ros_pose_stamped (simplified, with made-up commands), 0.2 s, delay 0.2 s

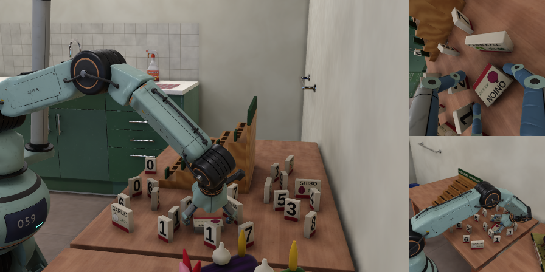R 536 169 870, -33 62 -71, 34 -62 -71, 89, tips 0 -32 147, 53 31 147, -55 32 146. Base. Camera 975 -801 1333, -41 88 -24, 91 42 0
pose: {position: {x: 0.5357, y: 0.1686, z: 0.8705}, orientation: {x: -0.895, y: -0.228, z: 0.092, w: 0.371}}
gripper: {position: 0.0895}
thumb: {thumb_x: 0.0000, thumb_y: -0.0324, thumb_z: 0.1469}
index: {index_x: 0.0535, index_y: 0.0308, index_z: 0.1468}
middle: {middle_x: -0.0554, middle_y: 0.0324, middle_z: 0.1465}
base: {forward: 0.0000, left: 0.0000, turn_left: 0.000}

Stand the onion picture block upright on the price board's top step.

pose: {position: {x: 0.5362, y: 0.1679, z: 0.8615}, orientation: {x: -0.895, y: -0.227, z: 0.092, w: 0.373}}
gripper: {position: 0.0893}
thumb: {thumb_x: 0.0000, thumb_y: -0.0327, thumb_z: 0.1468}
index: {index_x: 0.0534, index_y: 0.0307, index_z: 0.1468}
middle: {middle_x: -0.0559, middle_y: 0.0327, middle_z: 0.1463}
